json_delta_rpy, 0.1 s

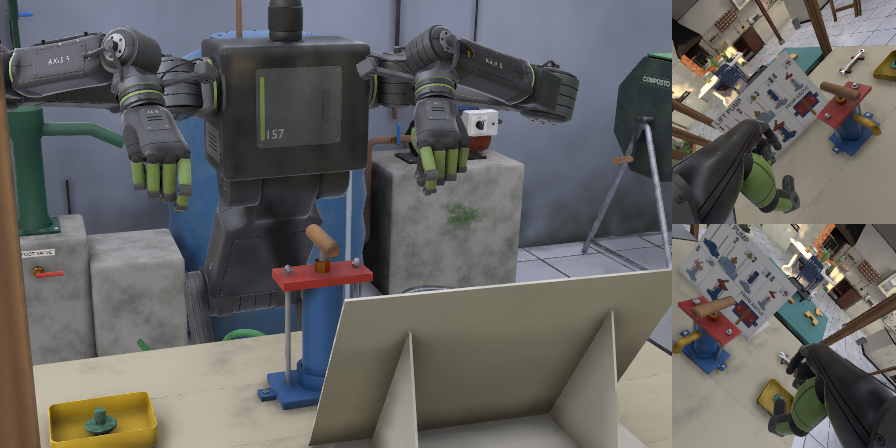R 462 -309 270, 1 -1 -100, 99 12 1, 24, tips 16 20 107, 16 74 108, 6 44 74, -10 40 66, -21 39 59. L 485 60 266, 1 -3 -100, -95 31 -2, 25, tips 16 -19 107, 16 -74 107, 6 -43 74, -10 -40 66, -21 -39 60. Base. Camera 1591 -519 612, -89 35 -30, 36 93 1

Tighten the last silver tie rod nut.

{"right": {"position": {"x": -0.4, "y": -0.8, "z": 0.7}}, "left": {"position": {"x": -2.4, "y": 5.9, "z": 2.7}, "rotation": {"roll": 0.4, "pitch": 0.0, "yaw": 1.6}}}
